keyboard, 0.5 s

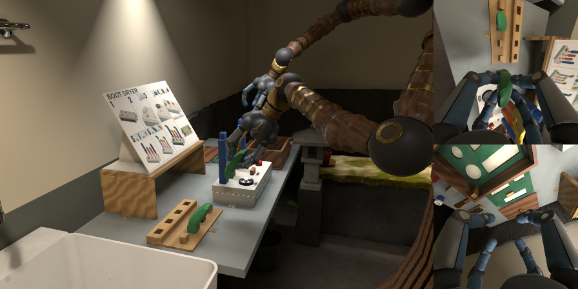R 175 287 1619, -45 84 31, -88 -48 2, 70, tips 0 -45 178, 45 0 179, 0 45 179, -45 0 179. L 57 348 1029, -54 82 19, -78 -40 -48, 32, tips 0 26 178, 27 -1 178, 1 -26 178, -27 1 178. Base. Camera 555, -1 28 96, 100 3 0

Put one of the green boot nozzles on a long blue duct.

R> x1 L> d60 r69 w78 k1 x15
